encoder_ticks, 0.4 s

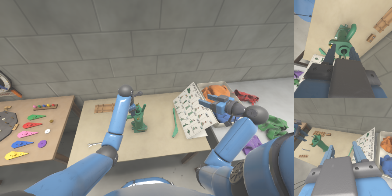R joints 48 7 130 57 -101 -41, 475 -375 509, 79 36 -50, 42 -91 0, 60. L joints -19 25 92 0 -111 132, 555 46 337, 8 -3 -100, 93 37 6, 46. Torso joints 823. Base. Camera 106 -8 1024, 63 -7 -78, -11 -99 0
2591,2132,3527,2701,899,1576,60,1826,2327,3091,2052,780,3545,46,823,0,0,2048

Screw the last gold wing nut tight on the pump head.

2590,2132,3527,2700,899,1576,59,1774,2336,3045,2048,777,3861,46,823,0,0,2048
